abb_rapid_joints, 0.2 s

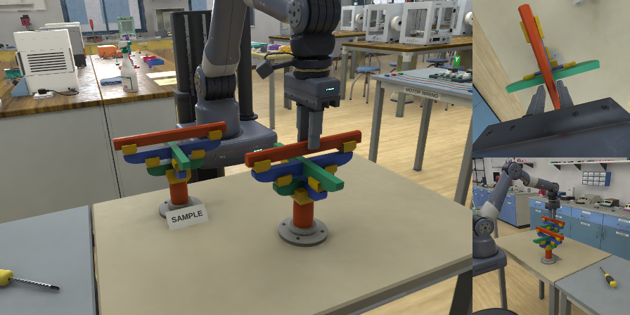R joints 0 40 63 0 78 90, 592 -1 205, -1 0 -100, -100 0 1, 26. Torso joints 482. Base. Camera 1136 -363 435, -86 34 -38, 38 92 -4
MoveAbsJ [0.1,40.4,62.6,-0.1,77.6,89.7], vmax, fine, tool0;
g_MoveTo 26.0;
Set_torso [482.1];
Set_base [0.0,0.0,0.0];

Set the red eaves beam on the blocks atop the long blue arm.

MoveAbsJ [0.3,39.6,61.2,0.1,79.8,89.5], vmax, fine, tool0;
